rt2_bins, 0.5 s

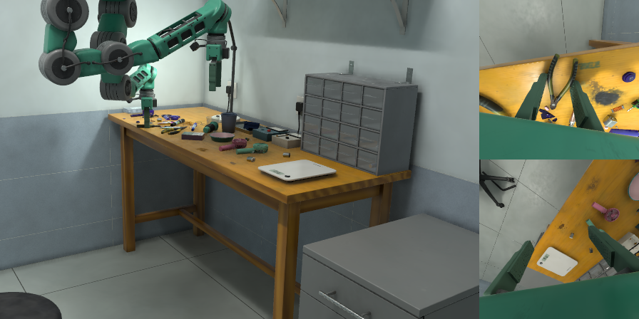R 400 51 1013, 0 0 -100, 0 100 0, 104. L 9 569 741, 0 0 -100, -30 95 0, 43. Base. Camera 686 -1792 1254, -10 96 -26, 99 11 3

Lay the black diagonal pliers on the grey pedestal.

0 128 128 128 128 128 128 0 129 128 140 128 128 128 193 128 128 128
